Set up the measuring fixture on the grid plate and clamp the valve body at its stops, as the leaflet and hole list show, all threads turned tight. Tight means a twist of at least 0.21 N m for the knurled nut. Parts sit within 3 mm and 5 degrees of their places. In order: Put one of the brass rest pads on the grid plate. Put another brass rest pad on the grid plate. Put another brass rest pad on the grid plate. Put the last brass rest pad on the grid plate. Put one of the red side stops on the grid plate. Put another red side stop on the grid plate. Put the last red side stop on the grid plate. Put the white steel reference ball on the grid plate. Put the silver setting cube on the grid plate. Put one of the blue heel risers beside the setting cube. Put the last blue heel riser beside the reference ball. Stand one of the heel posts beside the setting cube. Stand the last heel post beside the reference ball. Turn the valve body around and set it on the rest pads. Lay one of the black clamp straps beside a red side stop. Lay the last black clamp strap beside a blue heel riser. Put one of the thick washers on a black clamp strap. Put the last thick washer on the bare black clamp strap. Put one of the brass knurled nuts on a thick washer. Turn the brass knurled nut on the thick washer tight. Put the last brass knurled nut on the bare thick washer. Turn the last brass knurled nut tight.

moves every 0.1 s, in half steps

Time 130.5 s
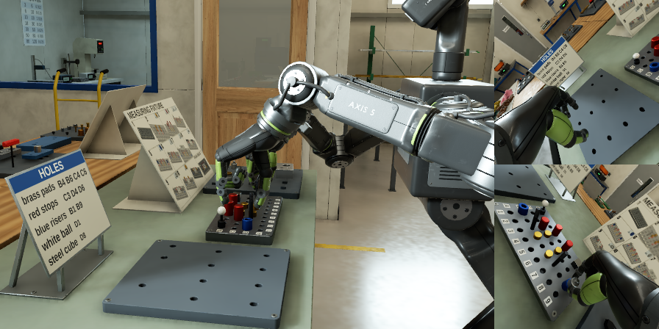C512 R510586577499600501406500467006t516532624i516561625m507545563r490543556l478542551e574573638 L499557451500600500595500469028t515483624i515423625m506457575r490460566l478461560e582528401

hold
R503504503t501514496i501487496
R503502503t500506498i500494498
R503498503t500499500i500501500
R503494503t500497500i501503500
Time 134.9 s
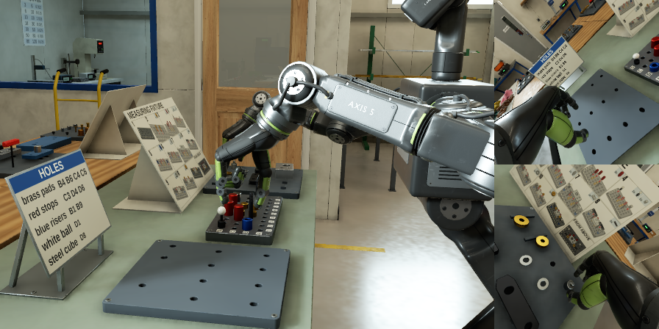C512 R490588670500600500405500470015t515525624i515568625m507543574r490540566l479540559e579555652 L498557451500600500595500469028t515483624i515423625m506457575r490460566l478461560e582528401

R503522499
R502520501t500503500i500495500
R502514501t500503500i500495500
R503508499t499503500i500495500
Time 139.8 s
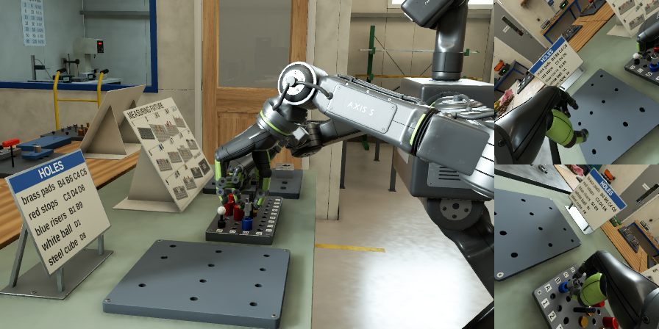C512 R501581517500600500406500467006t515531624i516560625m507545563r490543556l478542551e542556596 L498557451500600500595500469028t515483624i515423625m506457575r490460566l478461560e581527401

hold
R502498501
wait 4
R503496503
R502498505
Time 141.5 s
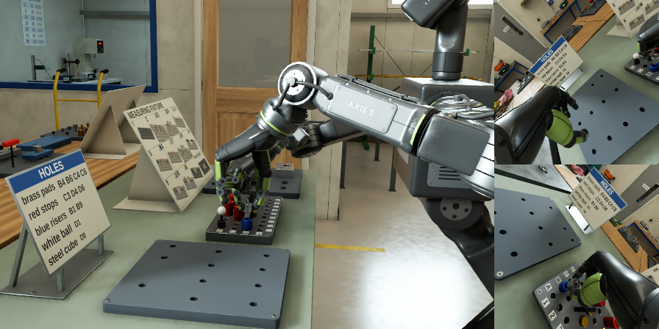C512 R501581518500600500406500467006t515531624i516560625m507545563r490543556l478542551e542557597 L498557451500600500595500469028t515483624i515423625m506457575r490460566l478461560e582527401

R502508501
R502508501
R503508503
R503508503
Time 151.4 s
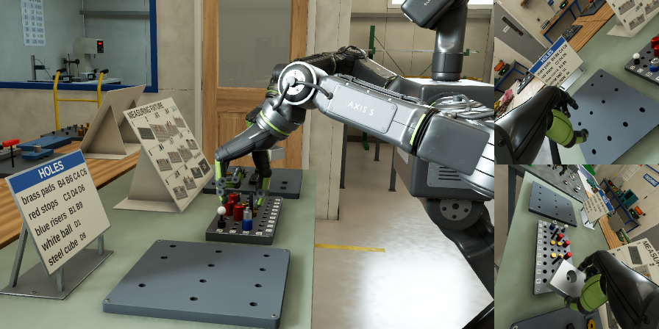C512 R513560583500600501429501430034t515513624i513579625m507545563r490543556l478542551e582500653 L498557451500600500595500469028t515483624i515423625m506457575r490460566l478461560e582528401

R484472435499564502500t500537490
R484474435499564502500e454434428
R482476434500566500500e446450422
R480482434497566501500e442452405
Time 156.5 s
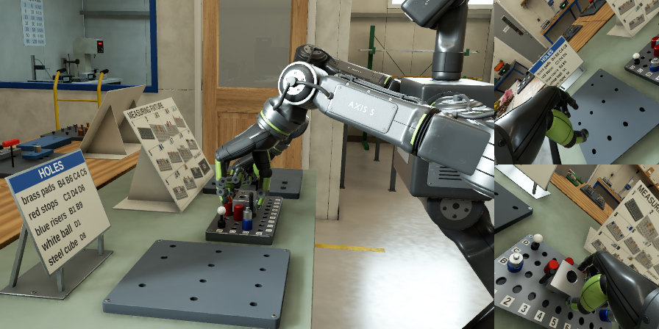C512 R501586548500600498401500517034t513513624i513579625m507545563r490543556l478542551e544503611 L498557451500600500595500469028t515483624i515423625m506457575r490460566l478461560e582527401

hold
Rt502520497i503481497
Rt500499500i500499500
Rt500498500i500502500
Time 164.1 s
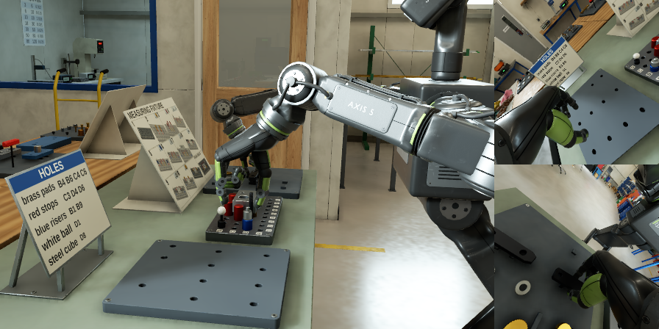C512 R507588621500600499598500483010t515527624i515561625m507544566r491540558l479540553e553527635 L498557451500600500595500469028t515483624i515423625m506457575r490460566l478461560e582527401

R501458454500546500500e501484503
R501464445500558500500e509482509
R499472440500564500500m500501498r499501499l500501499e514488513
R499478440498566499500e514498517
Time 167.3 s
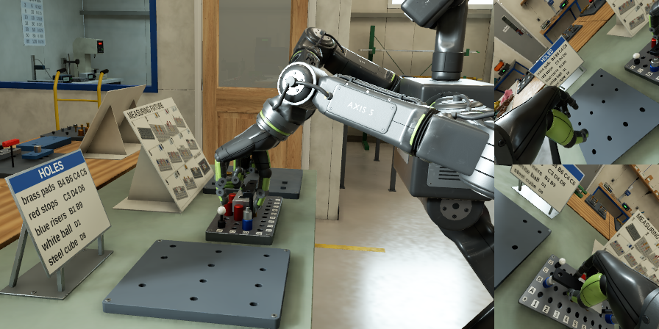C512 R502572527500600500401500515010t515527624i515561626m507545563r490542556l478541551e545492591 L498557451500600500595500469028t515483624i515423625m506457575r490460566l478461560e581527401

hold
Rt503521493r500501500
hold
hold
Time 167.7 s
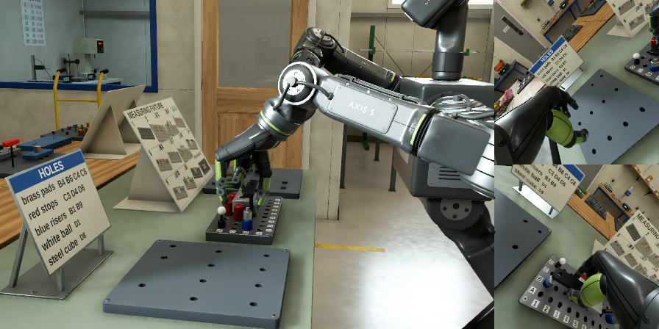C512 R502573526500600500401500515010t516528624i515561626m507545563r490543556l478541551e545492591 L498557451500600500595500469028t515483624i515423625m506457575r490460566l478461560e582527401

hold
hold
hold
R504498502
R500502504
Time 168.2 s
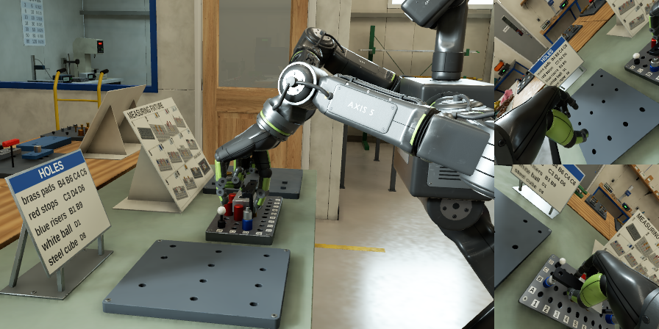C512 R502573527500600500401500515010t516528624i515561626m507545563r490543556l478541551e545492591 L498557451500600500595500469028t515483624i515423625m506457575r490460566l478461560e582527401

R499506506
R500506504
R503508503
R504508502
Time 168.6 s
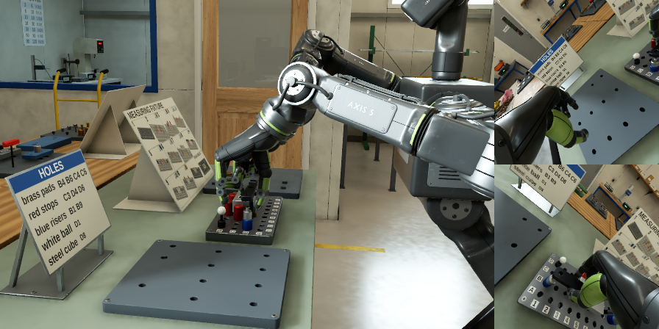C512 R502575527500600500401500515010t516528624i515561626m507545563r490543556l478541551e544494591 L498557451500600500595500469028t515483624i515423625m506457575r490460566l478461560e581527401

R504508502t502519494i504479492
R502508501e493516501
R504510502e489522504
R501508503e491522505
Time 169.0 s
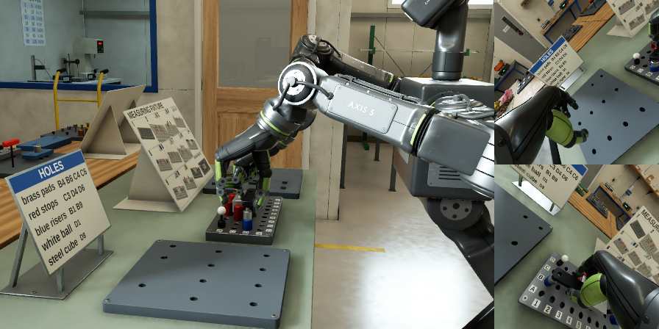C512 R502578527500600500401500515010t516528624i517561626m507545563r490543556l478541551e543497592 L498557451500600500595500469028t515483624i515423625m506457575r490460566l478461560e582527401

R502506501e492518503
R502508501
R502508501
R504508502
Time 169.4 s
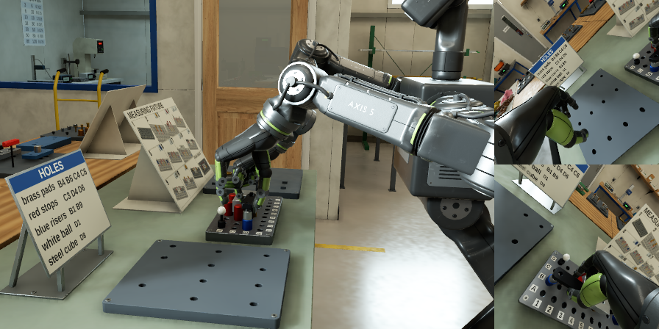C512 R502580527500600500401500515010t516528624i517561626m507545563r490543556l478541551e542500592 L498557451500600500595500469028t515483624i515423625m506457575r490460566l478461560e582527401

R501508503
R501508503
R502506501
hold
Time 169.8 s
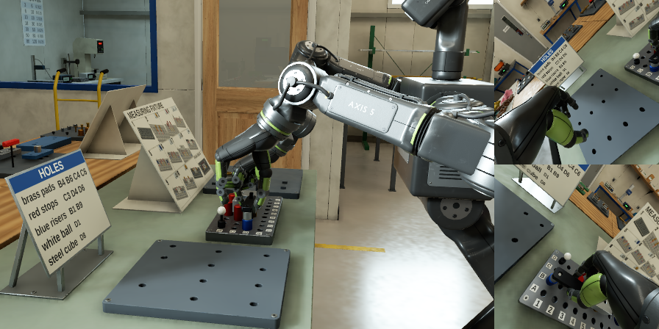C512 R502582527499600500401499515010t516528624i517561626m507545563r490543556l478541551e541501592 L499557451500600500595500469028t515483624i515423625m506457575r490460566l478461560e582527401

hold
R502498501
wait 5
R504498502t501511497i501488496
R504496502t500501500i500499500
R502492501t500498500i500502500
R502488501t500496500i500504500
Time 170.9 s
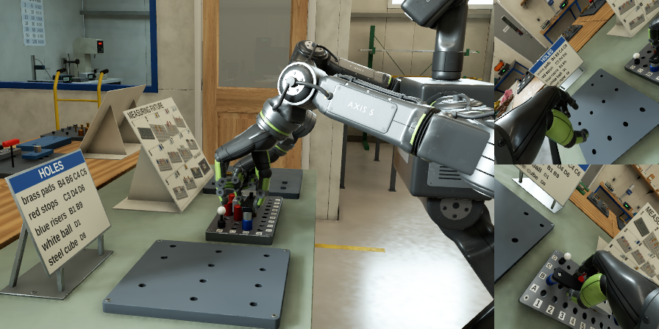C512 R502581527500600500401500515013t516526624i516562626m507545563r490543556l478541551e541501592 L498557451500600500595500469028t515483624i515423625m506457575r490460566l478461560e582527401

R503478503t500492499i500511499m500500502r500499502l500499501
R504468506t499490500i499513499m500499506r500497503l500499503
R503456517t499495500i499509499m500498507r500497504l500499503
R505448533t499499500i499503500m499499507r500499506l501499505
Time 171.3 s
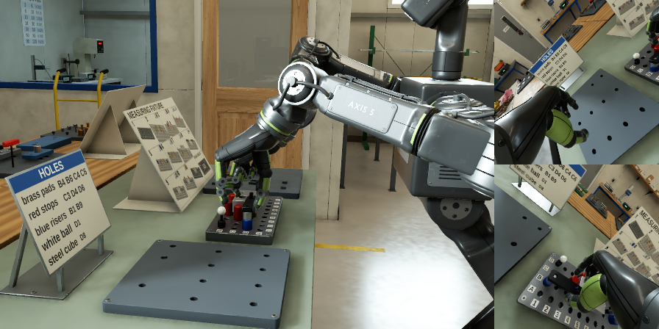C512 R502576528500600500401500515026t516517624i516574625m507544567r490541559l478540553e543497594 L498557451500600500595500469028t515483624i515423625m506457575r490460566l478461560e582527401

R508456565t500502500m499500506r500500505e523470559
R510472593r500500504l500500503e530478582
R511488606l500500502e534490593
R512500609r500500502l500500502e536500594
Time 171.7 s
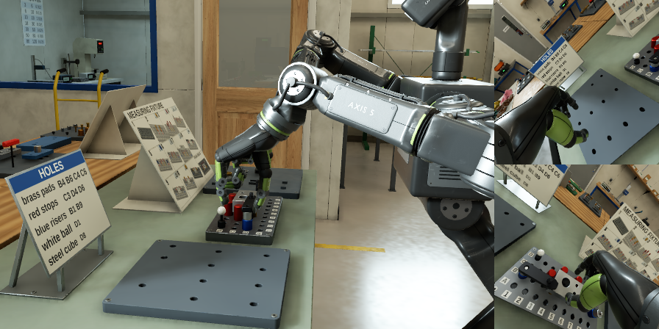C512 R503569546499600500401499515025t515519624i515575625m506543574r490540565l478540558e549493611 L498557451500600500595500469028t515483624i515423625m506457575r490460566l478461560e581527401

R511504606e540506591
R511508606e547510590
R511510606e553514586
R512510607e558518584
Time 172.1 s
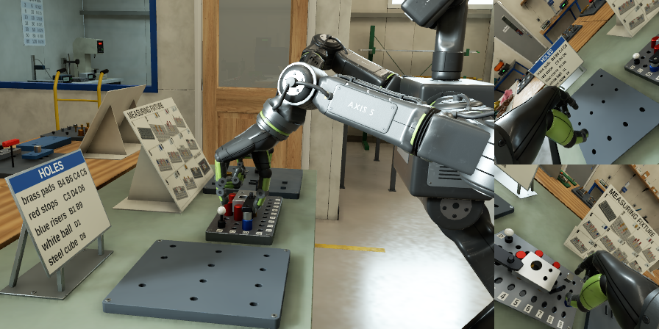C512 R505571569499600500401500515025t515519624i515575625m506543574r490540566l479539559e559495631 L498557451500600500595500469028t515483624i515423625m506457575r490460566l478461560e582527401

R512508607e564520580
R511510606e569524576
R511510606
R510510608500498500500e576548570
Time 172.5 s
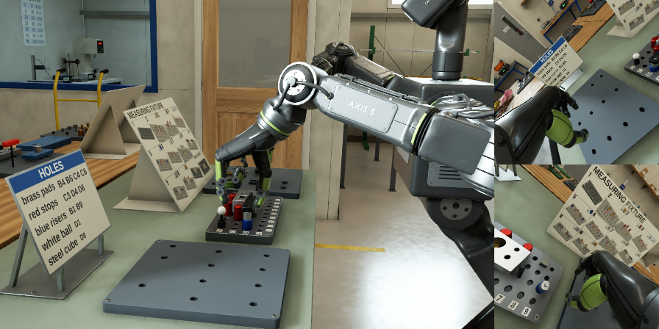C512 R507573592500600500401500515025t515519624i515575625m506543574r490540566l479540559e574501648 L498557451500600500595500469028t515483624i515423625m506457575r490460566l478461560e582527401

R510508608e579552563
R510510608e581554555
R511510606e578556545
R511508606e575546534
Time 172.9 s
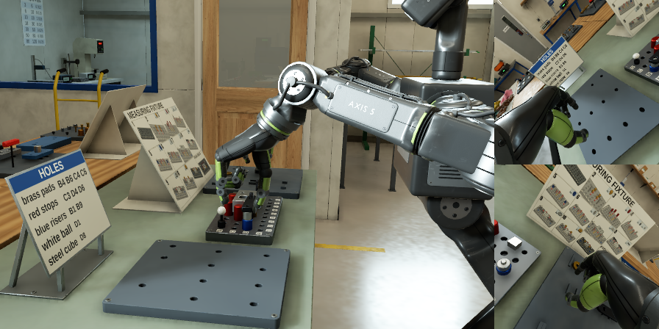C512 R509576615500600499401500514025t515519624i515575625m506543574r490540566l479540559e591512661 L499557451500600500595500469028t515483624i515423625m506457575r490460566l478461560e582527401

R511510606e568536525
R511510606e559528516
R512512604
R511514602
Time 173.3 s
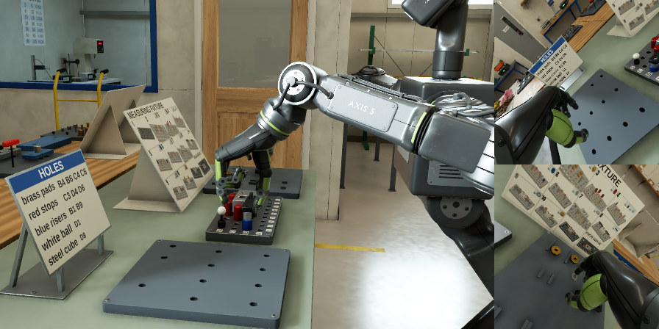C512 R511578638500600499401500514025t515519624i515575625m506543574r490540566l479540559e605519665 L498557451500600500595500469028t515483624i515423625m506457575r490460566l478461560e582527401

R509520595
R507524580
R506526558
R506524536
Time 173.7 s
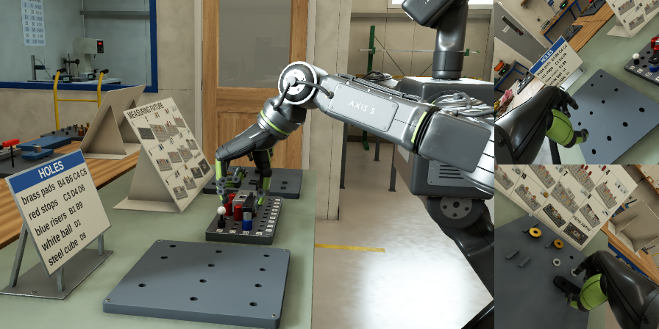C512 R512584655500600499401500514025t515519624i515575625m506543574r490540566l479540559e610523666 L499557451500600500595500469028t515483624i515423625m506457575r490460566l478461560e582527401

R503516517
R502508505
hold
hold
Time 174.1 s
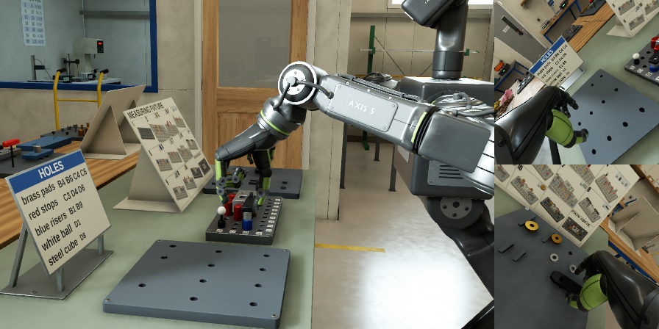C512 R512587657500600500401500514025t515519624i515575625m506543574r490540566l479540559e610524666 L498557451500600500595500469028t515483624i515423625m506457575r490460566l478461560e582527401

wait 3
R501498498
hold
R501498498
hold
hold
R502506501t500504500i500495500
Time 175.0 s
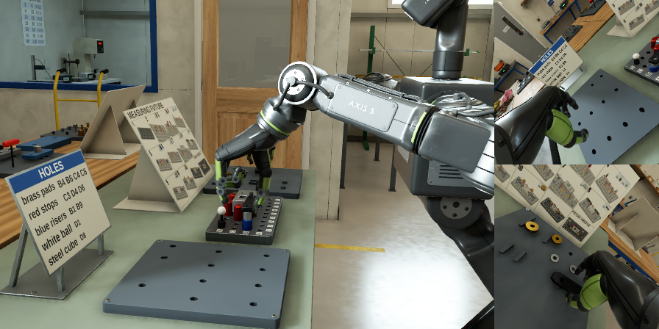C512 R512587657500600500401500514025t515519624i515575625m506543574r490540566l479540559e610524666 L498557451500600500595500469028t515483624i515423625m506457575r490460566l478461560e582527401

R502516501501502498500
R502520501t500504500i500495500
R502518501t500504500i500495500
R502514501i500495500
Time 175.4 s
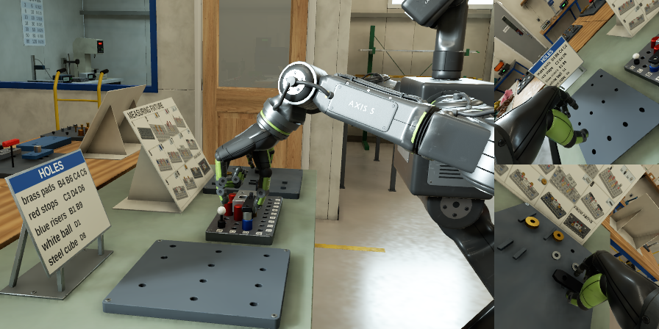C512 R512591657501600500401501515018t515523624i515570626m506543574r490540566l479540559e609524666 L498557451500600500595500469028t515483624i515423625m506457575r490460566l478461560e582527401

R500508500t500503500i500495500
Rt500504500i500495500
Ri500495500
Rt499504500i500494500
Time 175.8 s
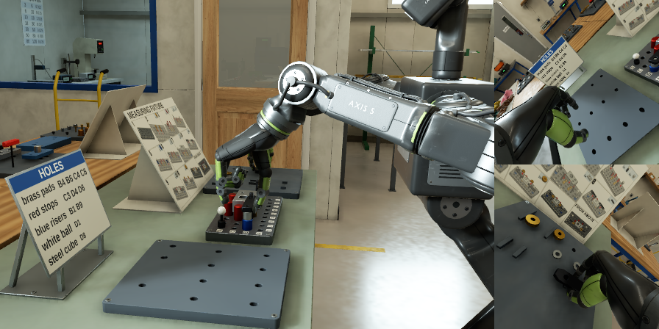C512 R512592657501600500401501515012t516527624i516564626m506543574r490540566l479540559e608524666 L498557451500600500595500469028t515483624i515423625m506457575r490460566l478461560e582527401

Rt500502500i500496499
R503498499t500510497i501489496m500500498r500500498l500500499
Rt502517495i503483494m500500497r500500497l501500497
Rt502520494i503481493
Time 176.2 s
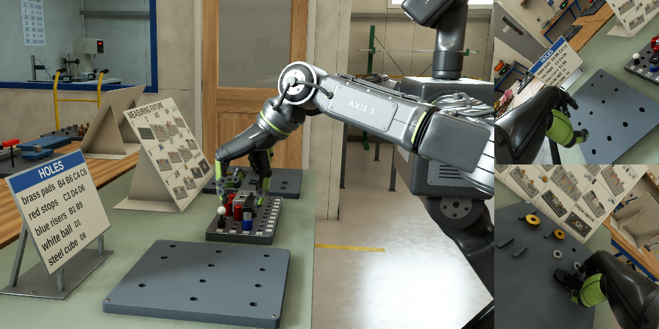C512 R512592657501600500401501515010t515528624i515562625m506543572r490540564l479540558e609524666 L498557451500600500595500469028t515483624i515423625m506457575r490460566l478461560e582527401

Rt502520494i503481493m500500497r500500497l501501497
R503496499m500500497r500500497
R503488499m500500497r500500497l500500498
R502480496m500500497r500500497l500500498
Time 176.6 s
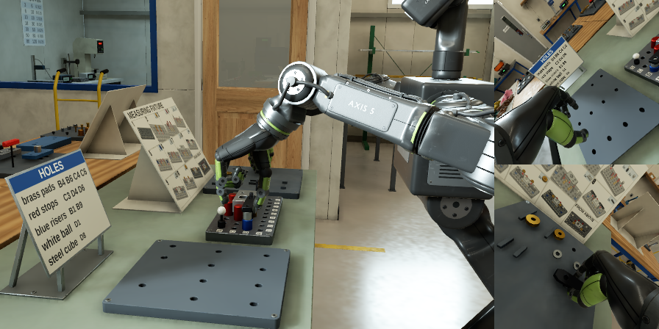C512 R513592657501600500401501515009t515528624i515562625m506544569r490540561l479540555e609524666 L498557451500600500595500469028t515483624i515423625m506457575r490460566l478461560e582527401

R499470478
R500466456m500500497r500501497l500501498
R498466433
R497468415m500500497l500501498
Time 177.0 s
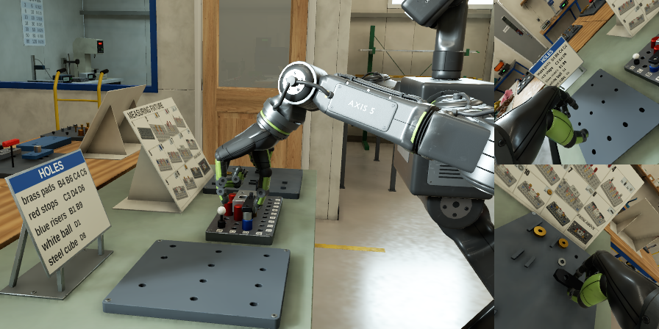C512 R512586649501600500401501515009t515528624i515562625m506544565r491541558l479541552e608523666 L498557451500600500595500469028t515483624i515423625m506457575r490460566l478461560e582527401

R497472406m500501498r499501499
R497476406
R499478407e456478491
R499478407m500501499r500502499e448470485
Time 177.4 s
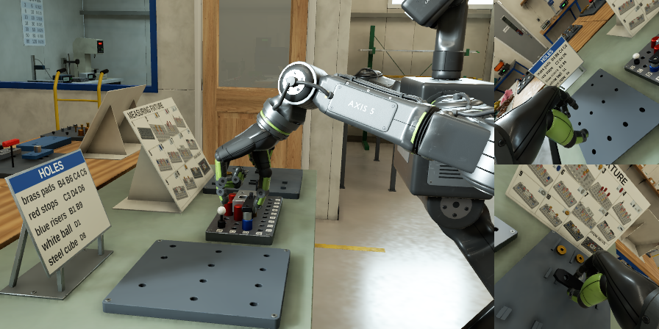C512 R511581629500600500401500515010t515528624i515562625m506545563r490542557l478542551e600520664 L498557451500600500595500469028t515483624i515423625m506457575r490460566l478461560e582527401

R498478409
R497478406
R497476406
R499478407
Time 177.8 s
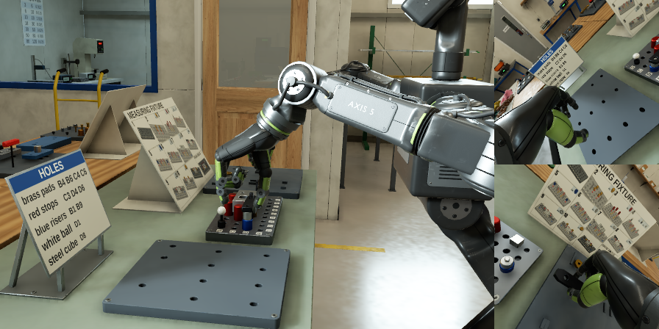C512 R510576608500600500401500515010t515528624i515562625m506545563r490543556l478542551e587514659 L498557451500600500595500469028t515483624i515423625m506457575r490460566l478461560e582527401

R499480407e430468461
R499480407e429466454
R499478407e429470448
R499482407e430474441
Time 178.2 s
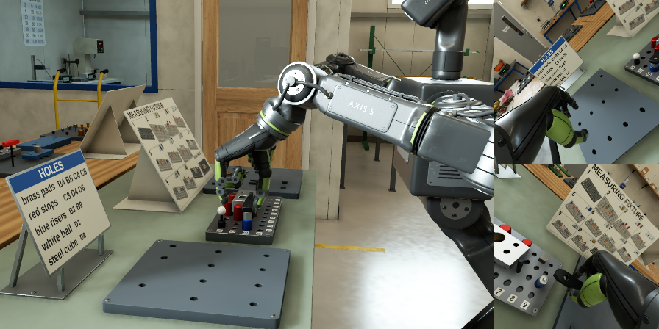C512 R509572588501600500401500515010t515528624i515562625m506545563r490543556l478542551e572507650 L498557451500600500595500469028t515483624i515423625m506457575r490460566l478461560e582527401

R497486411e434476439
R497492420e442482440
R500502438e455492450
R500510461
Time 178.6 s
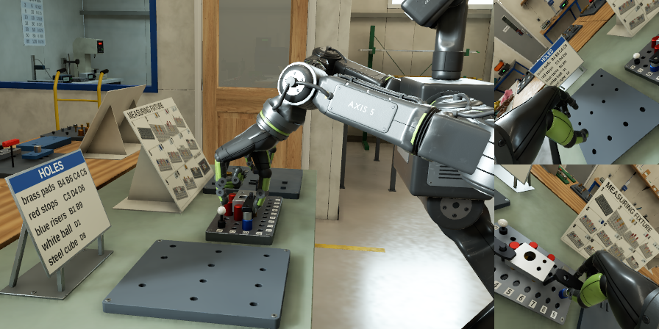C512 R508571572501600500401501515010t515528624i515562625m506545563r490543556l478542551e559503637 L498557451500600500595500469028t515483624i515423625m506457575r490460566l478461560e582527401

R502508481
R503504495
R502500501
hold
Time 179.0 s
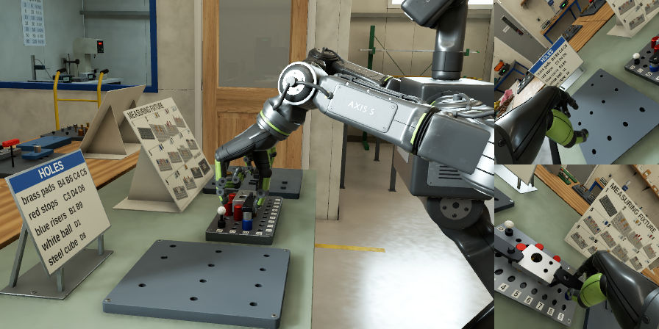C512 R508573568500600500401500515010t515528624i515562625m506545563r490543556l478542551e557504635 L498557451500600500595500469028t515483624i515423625m506457575r490460566l478461560e582527401

hold
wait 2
R503498503
hold
hold
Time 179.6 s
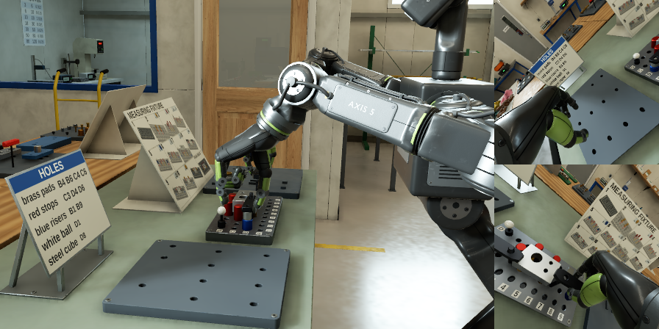C512 R508573568501600500401501515010t515528624i515562625m506545563r490543556l478542551e557504635 L498557451500600500595500469028t515483624i515423625m506457575r490460566l478461560e582527401

R503496503
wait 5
R504500502
R504504502
R504506502
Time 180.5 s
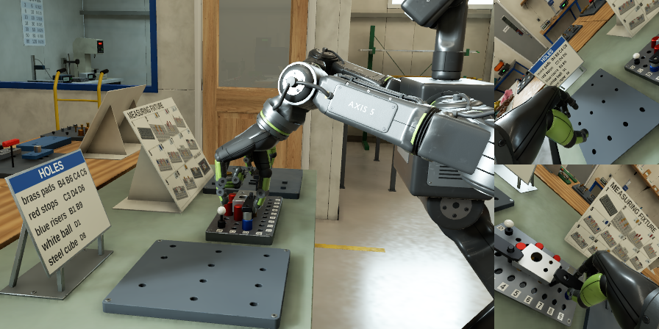C512 R508573568501600500401501515010t515528624i515562625m506545563r490543556l478542551e557505635 L498557451500600500595500469028t515483624i515423625m506457575r490460566l478461560e582527401

R503506499
R502506501
R502508501
R504508502
